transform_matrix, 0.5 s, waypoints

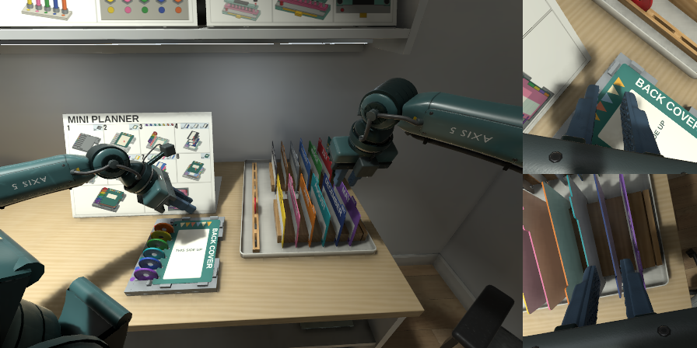R 556 65 187, 30 16 -94, 50 -87 1, 23. L 395 406 97, 49 -32 -81, -55 -84 0, 24. Base. Head 28 35. Camera 107 41 491, 72 38 -57, 47 -88 0
right matrix: 0.814 0.500 0.297 0.556 0.472 -0.866 0.164 0.065 0.339 0.007 -0.941 0.187; gripper: 0.023
left matrix: 0.675 -0.548 0.494 0.395 -0.445 -0.836 -0.320 0.406 0.589 -0.004 -0.808 0.097; gripper: 0.024
base: 0.000 0.000 0.000
head: 0.488 0.612

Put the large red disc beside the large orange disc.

left matrix: 0.806 -0.035 0.591 0.461 -0.027 -0.999 -0.022 0.345 0.591 0.002 -0.807 0.094
head: 0.486 0.613
